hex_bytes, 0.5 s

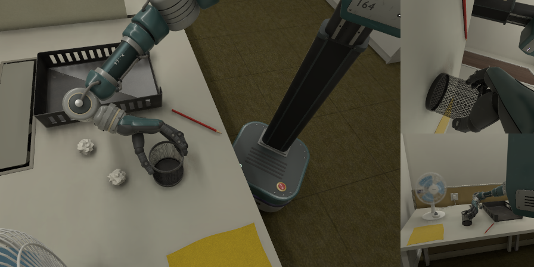R -48 547 267, 50 47 -73, 83 -1 56, 73, tips 16 6 125, 21 93 126, 4 95 126, -13 93 122, -28 91 108. Camera 614, 6 84 54, 100 -7 0

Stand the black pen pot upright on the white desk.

775827829800800800658800800800800800800800800800800800800800800800
